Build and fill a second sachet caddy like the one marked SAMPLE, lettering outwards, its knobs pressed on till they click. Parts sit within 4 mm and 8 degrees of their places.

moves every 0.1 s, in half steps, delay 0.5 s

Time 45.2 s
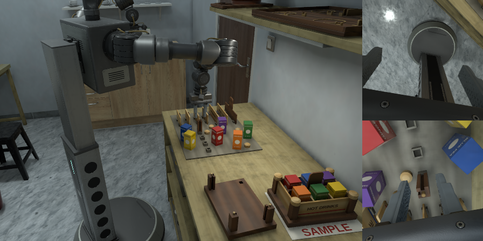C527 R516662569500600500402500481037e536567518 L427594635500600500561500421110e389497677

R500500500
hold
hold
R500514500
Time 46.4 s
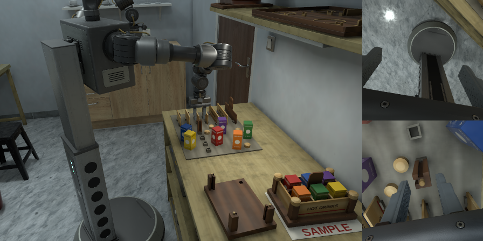C527 R516673578500600500402500481037e534574528 L427594635500600500561500421110e389498677

R500500500500500500463
hold
hold
hold
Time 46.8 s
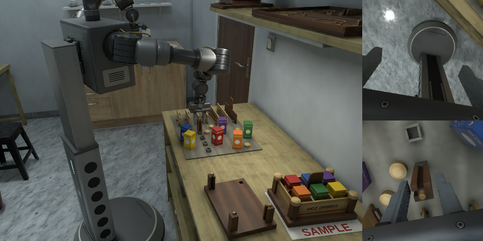C527 R516679578500600500402500481037e532579528 L428594635500600500561500421110e389498677

hold
hold
R500498500
R500486500
R500472500
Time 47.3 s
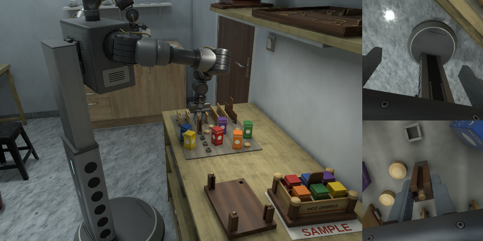C527 R516679578500600500402500481023e532579528 L427594635500600500561500421110e389498677

R500452500
R499442497e510458489
R500440487500504500500e511454485
R503450472500510500500
R504470444500520500500
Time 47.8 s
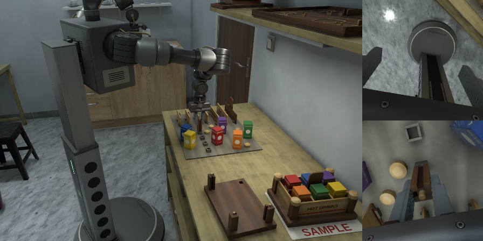C527 R516678578500600500402500481023e533578528 L428594635500600500561500421110e389498677

R507486418500530500500
R508500395499536502500
R510504383499540502500
R512504379500542500500
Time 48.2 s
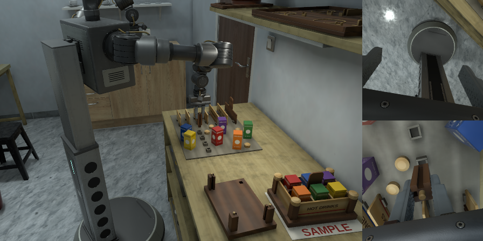C527 R516667576500600500402500483023e534571526 L427594635500600500561500421110e389498677

R510502379500544500500e490494374
R509502381500544500500e482490380
R509502381500544500500
R509504381500542500500
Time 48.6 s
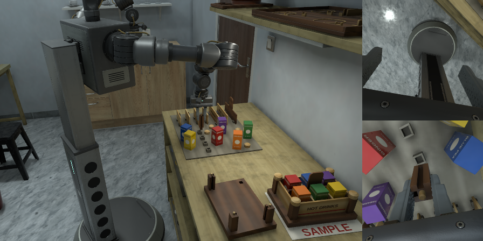C527 R518665560500600500400500503023e537569512 L427594635500600500561500421110e388498677

R512502379499542502500
R513502380499542502500
R517502381498544499500
R525502384498544499500
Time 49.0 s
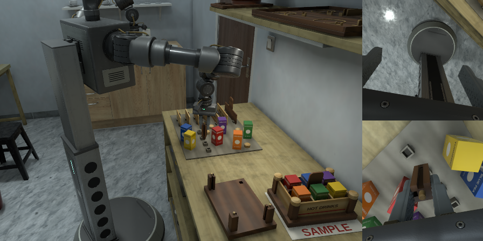C527 R520665537500600501405500532023e536568488 L428594635500600500561500421110e389497677

R535502385500544500500
R546502389500542500500
R555502394501542498500
R566502400500542500500
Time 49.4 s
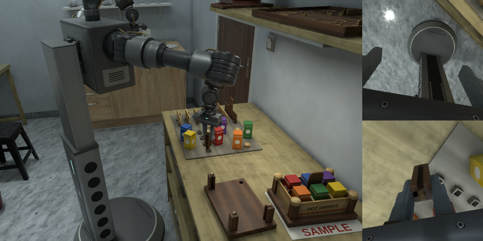C527 R523666513500600500418499557023e528567463 L428594634500600500561500421110e389498677

R572502406500542500500
R580502415498542499500
R576504425498538499500
R562514441498530499500
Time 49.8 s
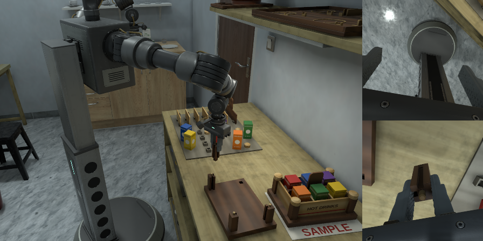C527 R531666492500600500438500579023e516564444 L427594635500600500561500421110e389498677

R543524460499522497500
R524528481
R509524492
R501514498500500500500
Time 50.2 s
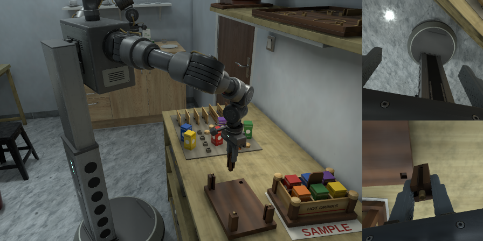C527 R545667474500600500463500593023e510563438 L427594635500600500561500421110e389498677

hold
hold
hold
R499504502
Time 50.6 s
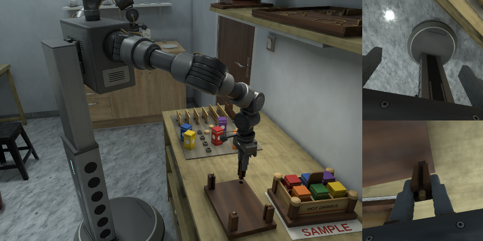C527 R553671467500600500475500597023e512564440 L428594634500600500561500421110e389497677

R499510502
R499516502
R500520500
R500520500e509502510
R500520500e511502512
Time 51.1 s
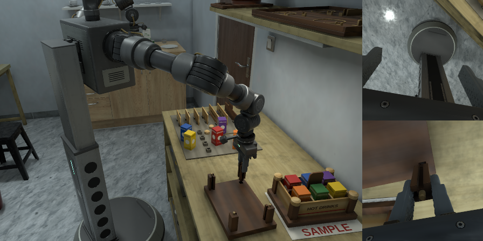C527 R553673466500600500475500597023e512565440 L428594635500600500561500421110e389497677

R499518502
R499516502
R499510502
hold
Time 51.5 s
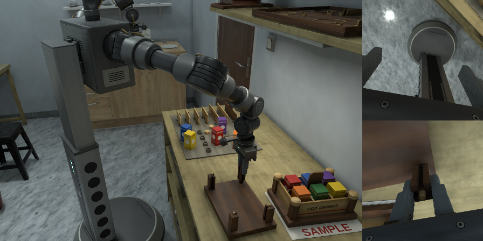C527 R553676467500600500475500597023e513566442 L428594635500600500561500421110e389497677

hold
R499500502502500501510
hold
hold
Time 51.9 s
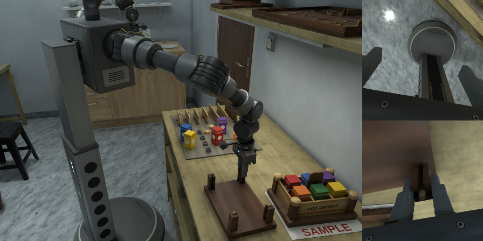C527 R553679467500600500475500597023e515567444 L428594635500600500561500421110e389497677

R500500500
R498492499
R498478499
R500460500
R501442498
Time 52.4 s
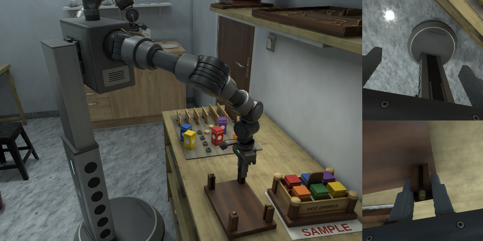C527 R553680467500600500475500597030e515567444 L428594634500600500561500421110e389497677

R500428500
R497420501
R494430513500496500487
R488452530500492500500
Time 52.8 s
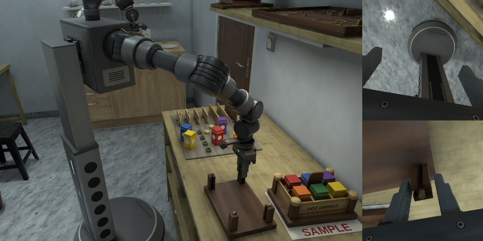C527 R553678467500600501475499597033e514566443 L428594635500600500561500421110e389497677

R481478555499484502500
R474496582499476502500
R467506603500468500500
R461508614500466500500
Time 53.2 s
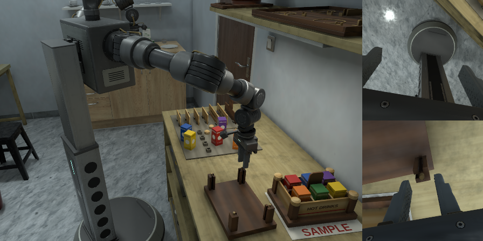C527 R553665467500600501475499597033e510562438 L428594635500600500561500421110e389497677

R459508615500466500500e549502555
R459508615500464500500
R461506614500464500500
R459508613499466502500
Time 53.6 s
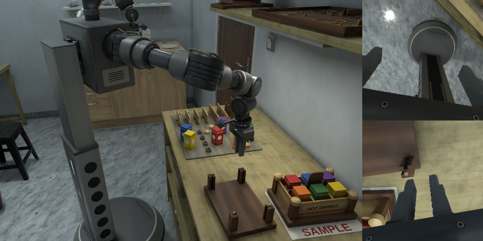C527 R549659476500600500466500594020e511561439 L427594634500600500561500421110e389497677

R459508615500466500500
R459510615500464500500
R459508615502464501500
R460508617502464501500e540512613
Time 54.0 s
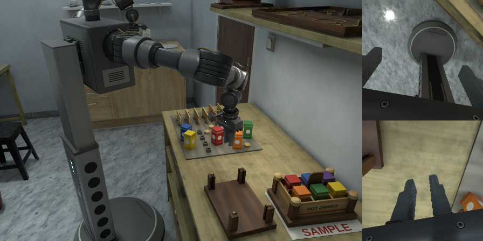C527 R542661498501600500445500583020e520562449 L427594635500600500561500421110e389498677

R458508617500466500500e535512622
R461508615500466500500e528510624
R461508615500466500500e519512625
R461508614500464500500
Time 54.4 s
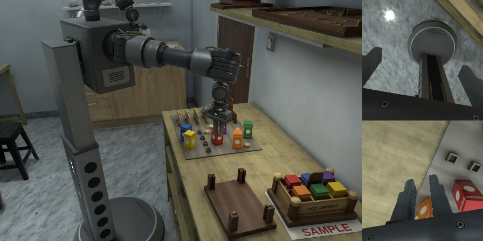C527 R534662520500600500427501568020e529565466 L428594635500600500561500421110e389497677

R459508613500464500500
R459508615502464501500
R459508615502466501500
R459508613500466500500e480504620
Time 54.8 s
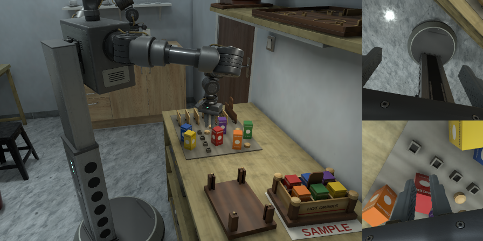C527 R525664543500600500413500549020e536568490 L427594635500600500561500421110e389498677

R459508613500466500500
R460506617501464498500
R459506613500466500500
R461508609500466500500
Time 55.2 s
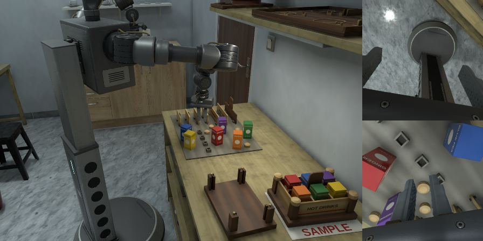C527 R518666565500600500404500527020e537571514 L428594635500600500561500421110e389498677

R466514594502472501500
R475522572503478499500
R485528544503486499500
R494528519e481514523
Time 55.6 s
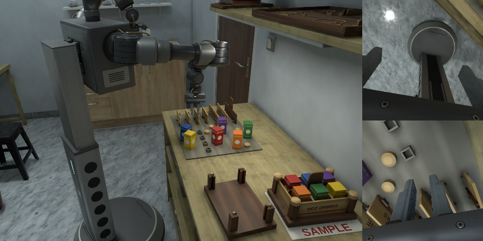C527 R509667587500600500400500504020e531572537 L427594635500600500561500421110e389498677

R498522506500498500500e490508509
hold
hold
hold
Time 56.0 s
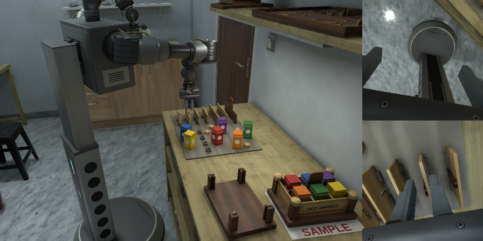C527 R503670606500600500401500484020e522574554 L427594635500600500561500421110e389498677

hold
hold
R501512498
R501524498
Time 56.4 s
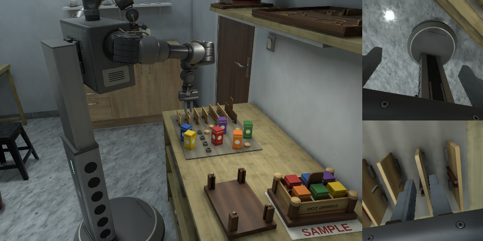C527 R502674608500600500402500481020e519577558 L428594635500600500561500421110e389498677

R500538500
R499540502
R500532500
R501522498
hold
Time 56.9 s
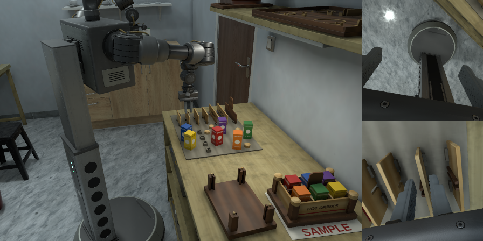C527 R502676608500600500402500481020e519577558 L427594635500600500561500421110e389497677

hold
hold
R500500500500500500480
hold
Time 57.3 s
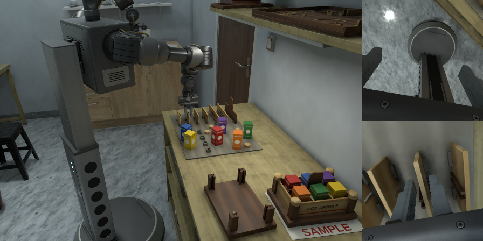C527 R502682608500600500402500481020e518582558 L427594635500600500561500421110e389497677

hold
hold
hold
hold
R500492500
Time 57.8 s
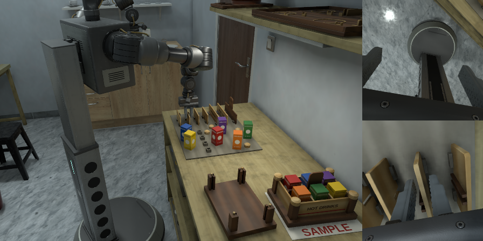C527 R502683608500600500402500481020e517583558 L427594635500600500561500421110e389497677

R500478500
R500458500
R499440497
R503436484500496500500
R510446463500492500500e530456468
